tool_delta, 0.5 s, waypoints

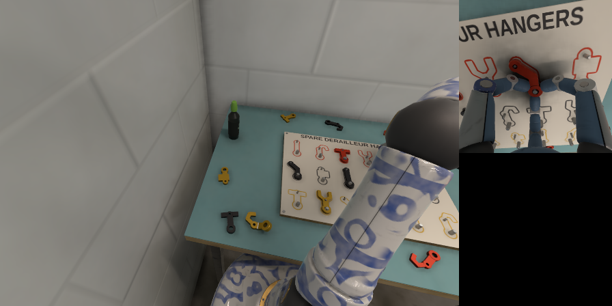R 515 512 403, 0 100 1, 65 1 -76, 20, tips 0 -18 132, 15 9 131, -16 8 132. Base. Camera 1508, 0 74 67, 100 0 0

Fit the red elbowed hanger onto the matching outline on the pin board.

R475518451501499469525t500485503i514508504m487508504 B500500500
